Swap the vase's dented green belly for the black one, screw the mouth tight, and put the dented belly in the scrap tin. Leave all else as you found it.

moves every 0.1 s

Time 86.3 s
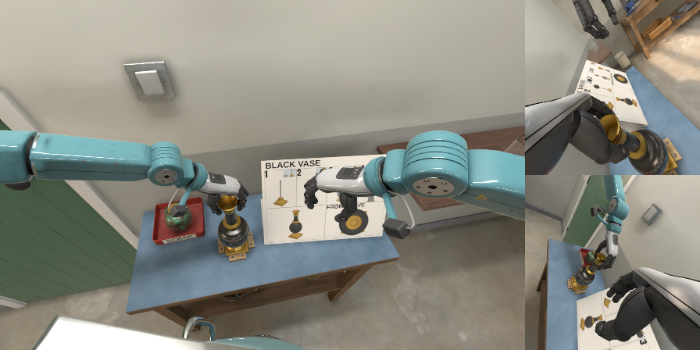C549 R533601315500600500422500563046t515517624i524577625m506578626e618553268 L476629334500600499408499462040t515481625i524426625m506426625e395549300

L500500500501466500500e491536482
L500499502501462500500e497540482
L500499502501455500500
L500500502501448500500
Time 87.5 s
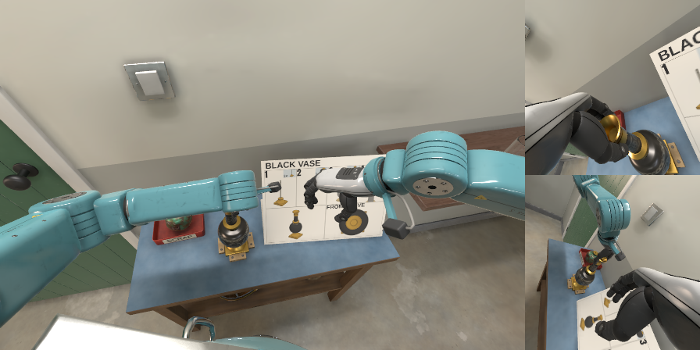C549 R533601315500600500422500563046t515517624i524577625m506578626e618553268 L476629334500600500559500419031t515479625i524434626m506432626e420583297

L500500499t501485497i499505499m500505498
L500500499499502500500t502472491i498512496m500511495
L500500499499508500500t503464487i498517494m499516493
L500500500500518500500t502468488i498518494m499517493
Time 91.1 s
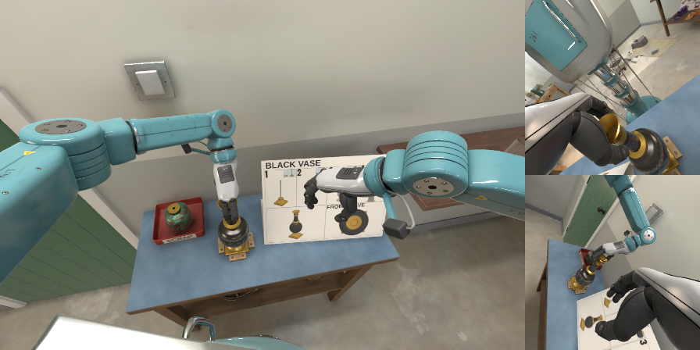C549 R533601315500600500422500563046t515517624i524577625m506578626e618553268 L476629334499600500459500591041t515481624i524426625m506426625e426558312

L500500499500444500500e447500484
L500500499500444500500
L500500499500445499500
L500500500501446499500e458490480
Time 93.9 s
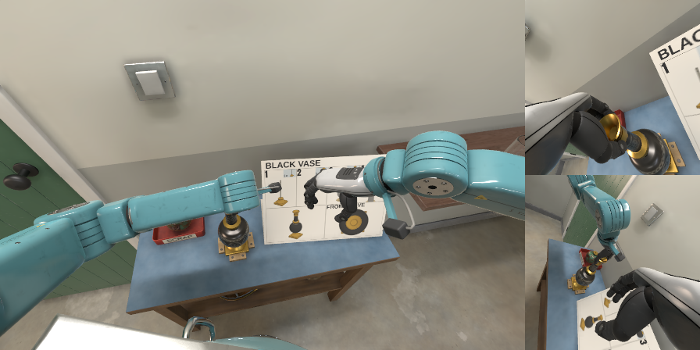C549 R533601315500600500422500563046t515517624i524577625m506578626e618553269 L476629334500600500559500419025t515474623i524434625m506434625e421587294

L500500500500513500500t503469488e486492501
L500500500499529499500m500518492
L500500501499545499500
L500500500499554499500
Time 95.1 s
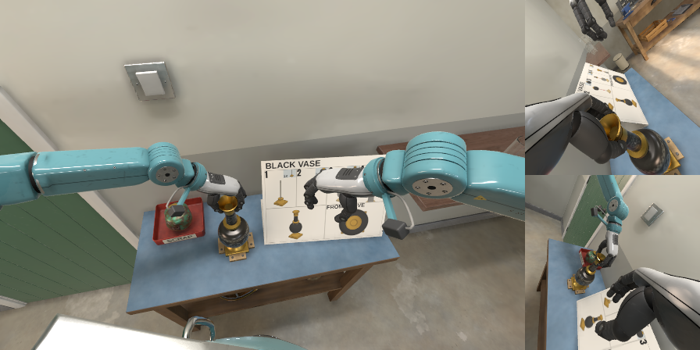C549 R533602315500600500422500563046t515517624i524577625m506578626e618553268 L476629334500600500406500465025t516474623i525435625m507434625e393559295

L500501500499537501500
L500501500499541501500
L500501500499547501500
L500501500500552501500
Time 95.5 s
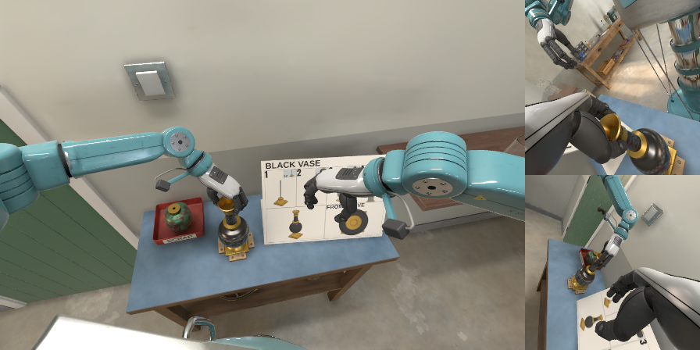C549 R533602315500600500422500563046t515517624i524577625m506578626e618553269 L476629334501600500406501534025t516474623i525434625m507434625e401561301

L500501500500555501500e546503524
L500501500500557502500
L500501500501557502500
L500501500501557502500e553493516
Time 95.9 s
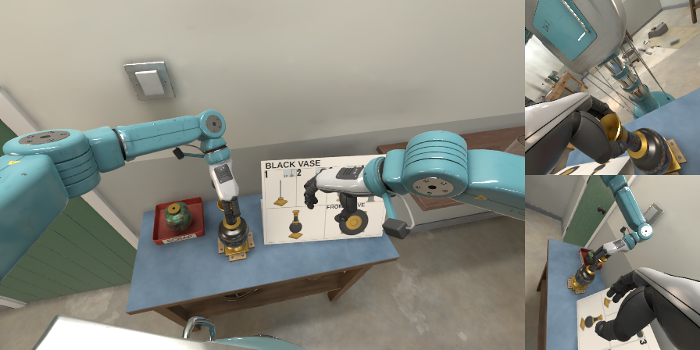C549 R533601315500600500422500563046t515517624i524577625m506578626e618553268 L476629334502600499462501592025t516474623i525434625m507434625e421561309

L500501500501556502500t503471490
L500501500501556502500t501485496i498508498m499509497e544491508
L500501500501557501500t499500500i500499500m500500501
L499501501501543501500t499501500m500499500
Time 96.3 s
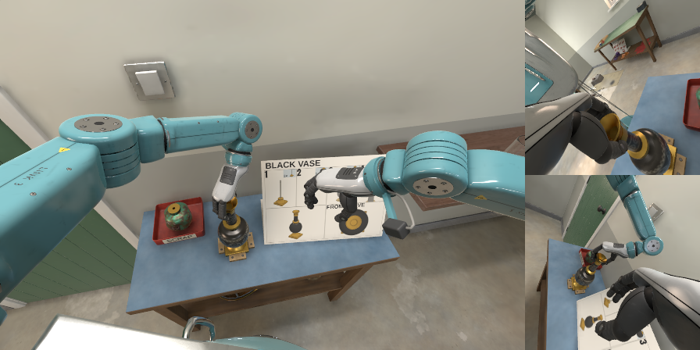C549 R533601315500600500422500563046t515517624i524577625m506578626e618553269 L476629334501600498541501591028t516475624i525433625m507433626e439558313

L500500501501520501500t499501500i500499500m500498500
Lt500501500i500499500m500498499
Lt500503500i500497500m500497500
L500501500501486501500t499506500i499493499m500493499
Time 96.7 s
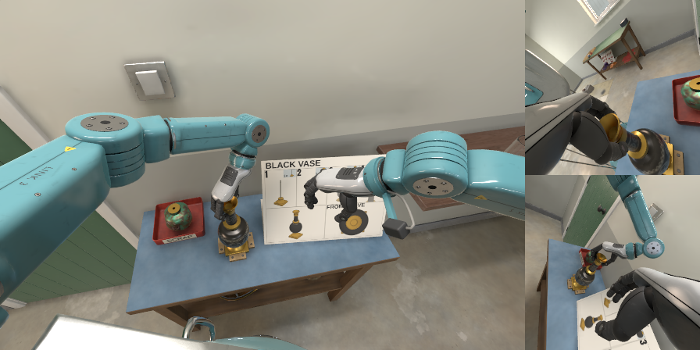C549 R533601315500600500422500563046t515517624i524577625m506578626e618553268 L476629334500600499547501588033t516478624i525430625m507429626e441557313

L500501500501463501500t499504501i499494500e484503499
L499501500500449500500m500497500
L499500500500445500500
L499500500500444500500e454504491
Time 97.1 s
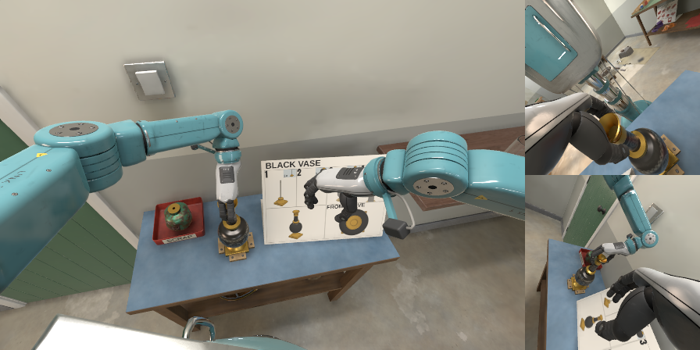C549 R533601315500600500422500563046t515517624i524577625m506578626e618553268 L476629334500600500486500599041t515481624i524425625m507425625e430560312

L500499500500444500500
L500499499500444499500
L500500499500444499500e447500479
L500500499500445499500
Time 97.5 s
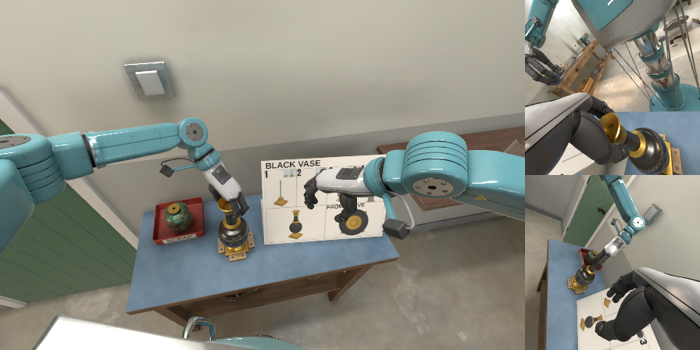C549 R533602315500600500422500563046t515517624i524577625m506578626e618553268 L476629334499600500412499547041t515481625i524425625m507425626e409560305

L500499500500447500500
L500500499500452500500e469488484
L500499499501459499500
L501499499501464499500
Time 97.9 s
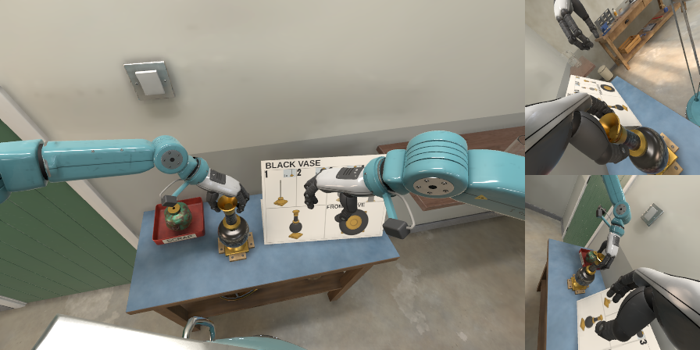C549 R533601315500600500422500563046t515517624i524577625m506578626e618553268 L476629334498600500402499482041t515481625i524425625m507425626e396556298

L501499498500465499500e488509487
L502499499500463499500e491526482
L500500500500461499500e496537479
L500500501501457500500e504539482
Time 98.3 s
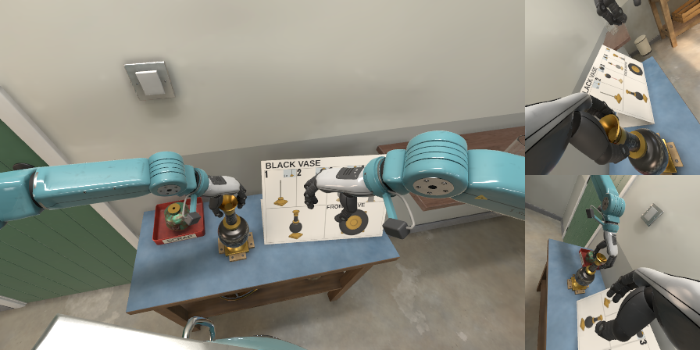C549 R533601315500600500422500563046t515517624i524577625m506578626e618553269 L476629334500600499426499433041t515481625i524425625m507425626e392565292

L500500502501450500500
L500499502501445500500
L500500501501444500500
L500500501500444501500t500494500i500505500m499506500e545531507
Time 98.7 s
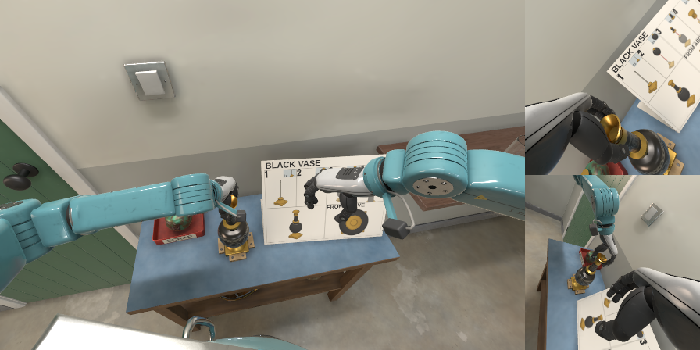C549 R533601315500600500422500563046t515517624i524577625m506578626e618553269 L476629334501600500497500400040t515481625i524425625m507425626e401580289

L500500501500443501500
L501500500500450501500t500499500i500505500m500506500
L501500499500465501500i499505500m500506500
L500500499499480502500i500505500m500506500
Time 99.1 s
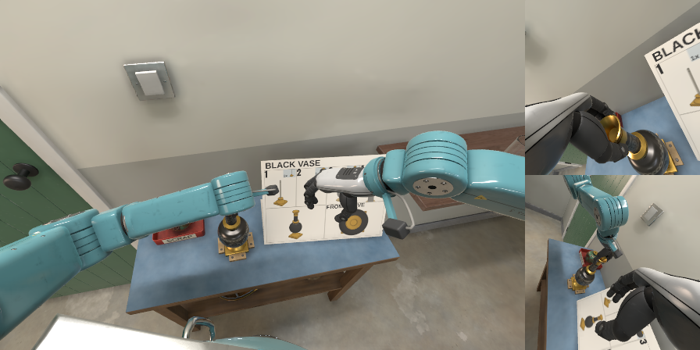C549 R533601315500600500422500563046t515517624i524577625m506578626e617553269 L476629334501600500556500417032t515479625i524432625m506432626e419590291

L500501499499492502500i500505500m500501500
Li500505500m500500499
Lt501493499i499502499m500505498
L500501499500503500500t502480495i498508497m499512495e496496502
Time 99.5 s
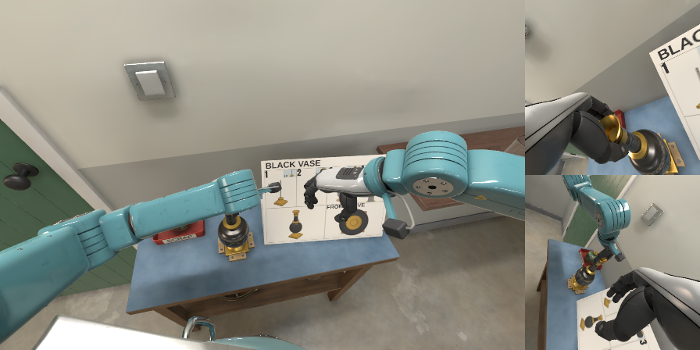C549 R533601315500600500422500563046t515517624i524577625m506578626e618553268 L476629334500600500559500419029t515477624i524434626m506433626e422590291

L500500500500509500500t503470490i498514495m499517493
L500500500500521500500t503468489i498517494m499519492
L500500500499537500500t501477493i498513496m500515494
L500500500499548499500t501477493
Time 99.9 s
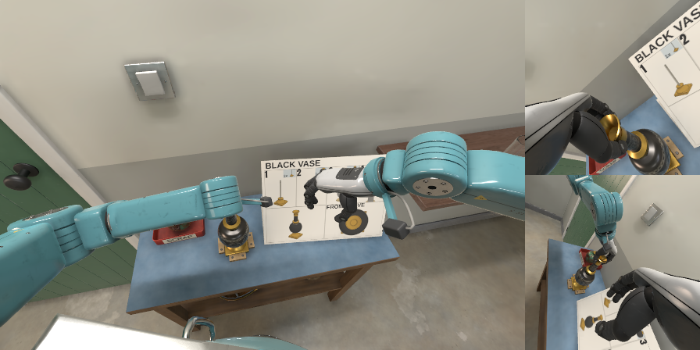C549 R533602315500600500422500563046t515517624i524577625m506578626e618553269 L476629334499600500522500403025t516475624i524435625m506434625e414587291

L500500500499552499500t501473491i497515495m500516493e453472495
L500500500499552499500t502470489i498516494m500518492
L500500500499552499500t502468488i498517494m499519492
L500500499499551500500m499519492
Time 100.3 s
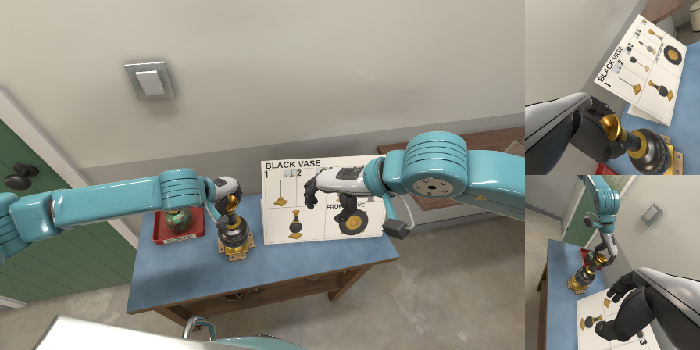C549 R533602315500600500422500563046t515517624i524577625m506578626e618553269 L476629334499600500457500410025t516474624i525435625m506434625e396575289

L500500499498547500500
L500500500498544500500e493469513
L499500500498541500500
L499500501499539500500
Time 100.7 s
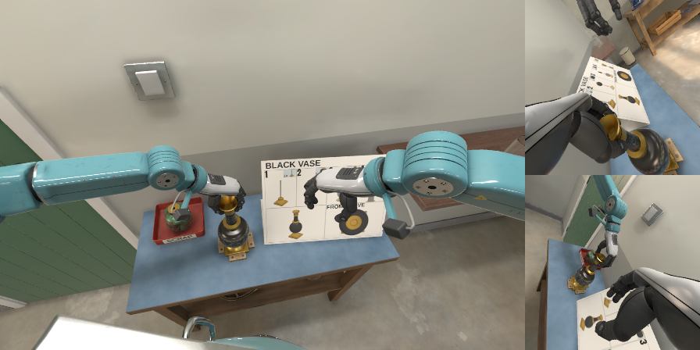C549 R533601315500600500422500563046t515517624i524577625m506578626e618553268 L476629334500600500407500462024t516474623i525435625m505434625e392563293

L500500501499539500500
L500500501499541501500
L500500501499543501500
L500500501500547501500
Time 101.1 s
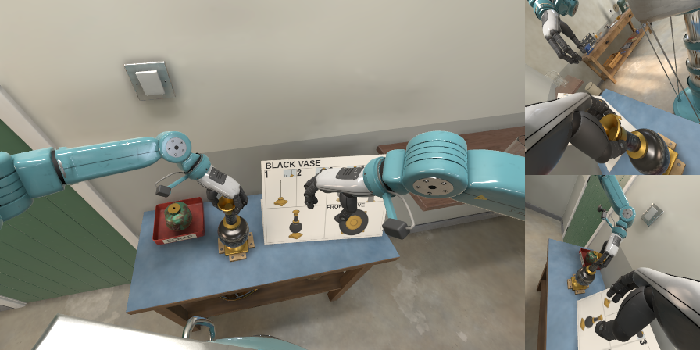C549 R533601315500600500422500563046t515517624i524577625m506578626e618553269 L476629334501600500403501523024t516474623i525435625m505434625e398563298

L501500501500551501500t500469489i496518494
L501500501500552502500
L501500501500551502500
L501500501500545502500e545495518
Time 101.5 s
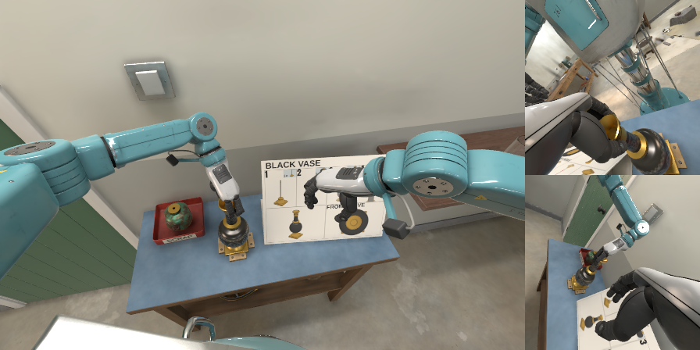C549 R533601315500600500422500563046t515517624i524577625m506578626e618553269 L476629334502600499443501582025t516474624i523435625m505434625e416564307

L500500500500538502500
L500500500501530502500e529492510
L500500500501522502500
L501500500501513502500
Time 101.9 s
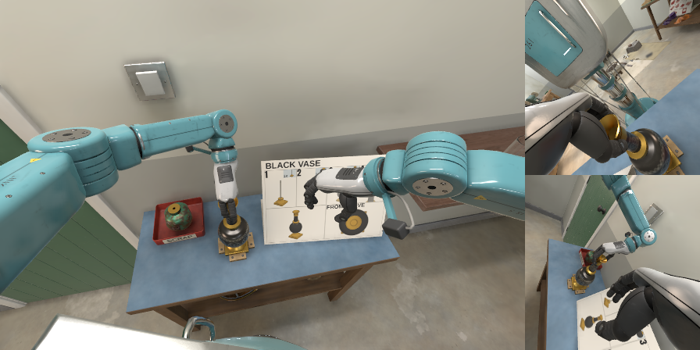C549 R533602315500600500422500563046t515517624i524577625m506578626e618553269 L476629334501600499478501598024t518474624i523435625m505434625e428562311

Lt498469488i498519493
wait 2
Lt497482495i499510497m501510496
L500500500t500498500i499501500m500501500
Lt500501500i499499500m500499500
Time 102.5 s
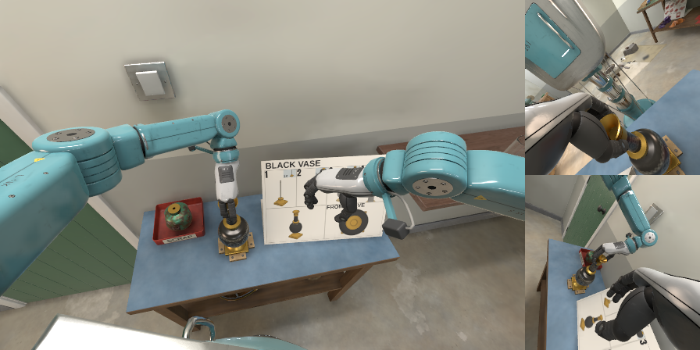C549 R533602315500600500422500563046t515517624i524577625m506578626e618553268 L476629334501600499480501598027t519475624i524433626m505434626e429562311

Lt500501500i499499500m500499500
Lt499501500i500498500m500498500
L500500500500501500500t499502500i500498500m500498500
Lt498508500i500491500m500491500
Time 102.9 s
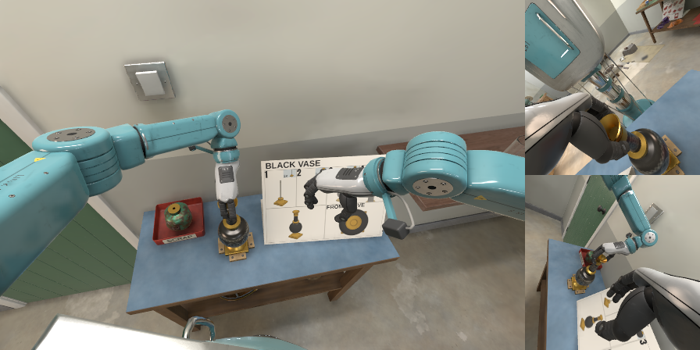C549 R533602315500600500422500563046t515517624i524577625m506578626e618553268 L476629334500600499481501598032t518478624i523431626m505431626e429562311

Lt497515500i500486500m501486500
Lt497517500i500483499m501483499
Lt498511500
Li500494500m501493500
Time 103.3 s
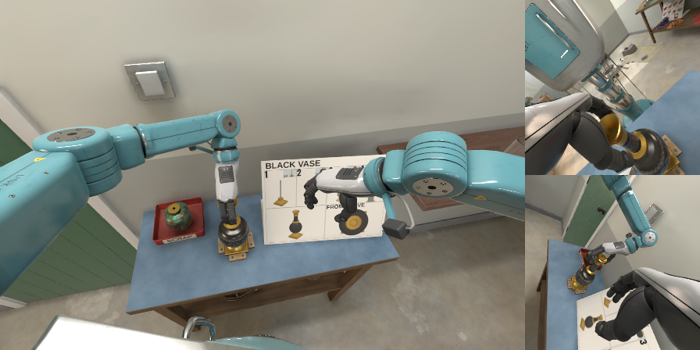C549 R533602315500600500422500563046t515517624i524577625m506578626e618553268 L476629334500600499481501598065t515494624i523413625m506414625e429562311

hold
hold
hold
L500496500
L500488500
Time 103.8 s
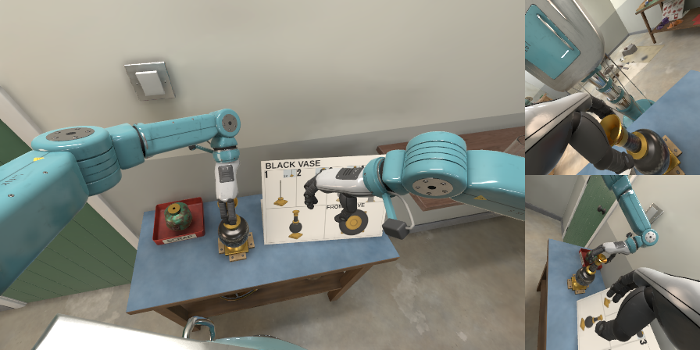C549 R533602315500600500422500563046t515517624i524577625m506578626e618553268 L476628334500600499481501598068t515495624i523412626m506412626e429561311

L500478500
L498468500
L490464498e482481502
L476467495500502500500
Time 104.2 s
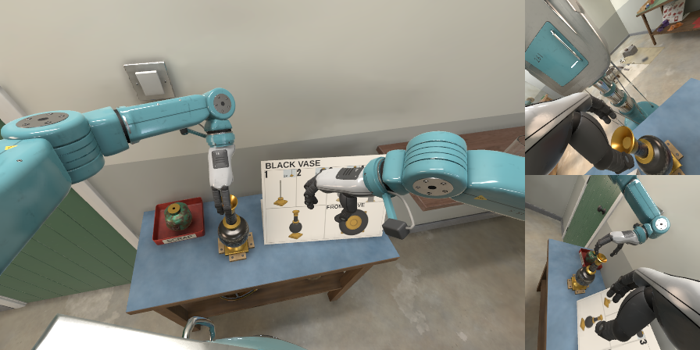C549 R533602315500600500422500563046t515517624i524577625m506578626e618553268 L473614333500600500482500598068t515495624i523412626m506412626e424555312

L462474492500503500500
L454479490500503500500
L453483490499503500500
L455486490499503501500e465489484
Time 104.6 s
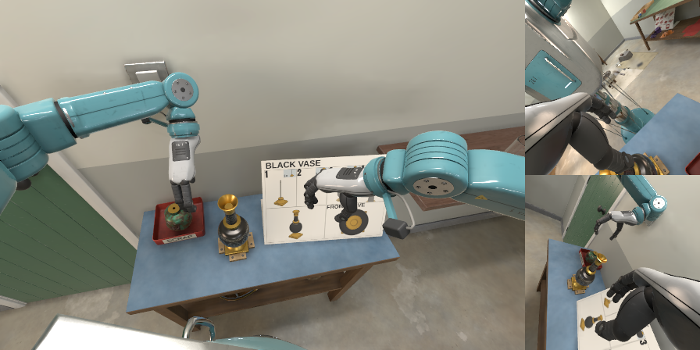C549 R533601315500600500422500563046t515517624i524577625m506578626e618553269 L454605329501600500486500599068t515495624i523412626m506412626e407550307

L461488491e470488485
L471490493499501500500
L482494496499501500500
L490497499
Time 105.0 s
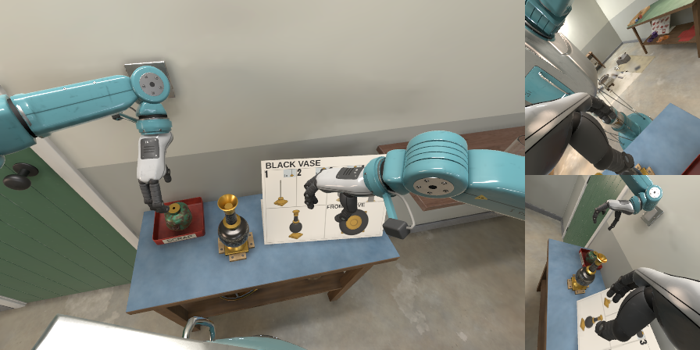C549 R533601315500600500422500563046t515517624i524577625m506578626e618553269 L443602327500600500488500599068t515495624i523412626m506412626e397547302

L496499500
hold
hold
L500500500
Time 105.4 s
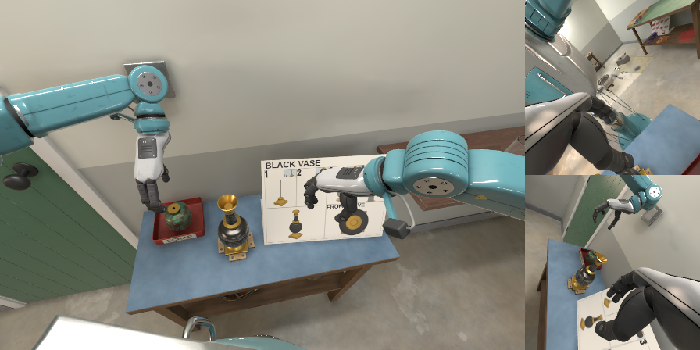C549 R533601315500600500422500563046t515517624i524577625m506578626e618553268 L442601327500600500488500599068t515495624i523412626m506412626e396546301

hold
hold
hold
hold
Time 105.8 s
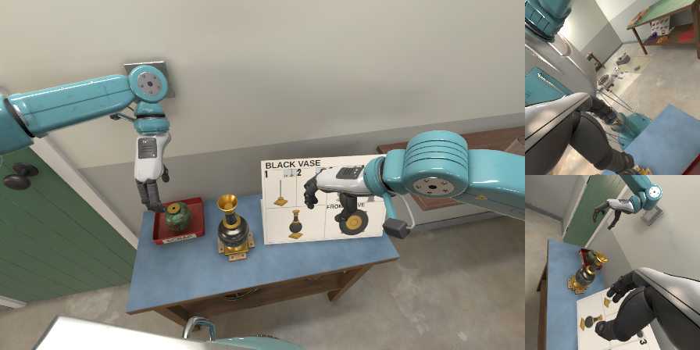C549 R533601315500600500422500563046t515517624i524577625m506578626e618553268 L442601327500600500488500599068t515495624i523412626m506412626e396546301

done
